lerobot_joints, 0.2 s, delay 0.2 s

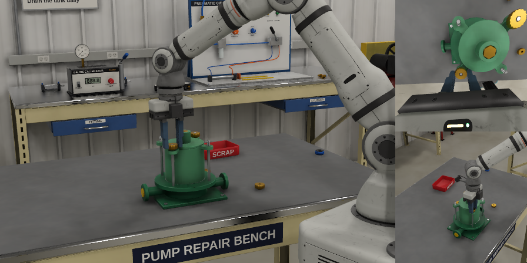R joints -20 31 91 0 58 36, 595 189 174, -1 0 -100, -29 -96 1, 29. Torso joints 569. Camera -557 1069 544, 74 -63 -23, -65 -76 -2
{"j1.pos": -19.5, "j2.pos": 30.7, "j3.pos": 91.4, "j4.pos": -0.1, "j5.pos": 58.4, "j6.pos": 36.4, "grip.pos": 26, "t1.pos": 569.0}

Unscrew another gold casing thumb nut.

{"j1.pos": -19.7, "j2.pos": 31.1, "j3.pos": 90.6, "j4.pos": -0.3, "j5.pos": 58.6, "j6.pos": -19.1, "grip.pos": 16, "t1.pos": 569.0}
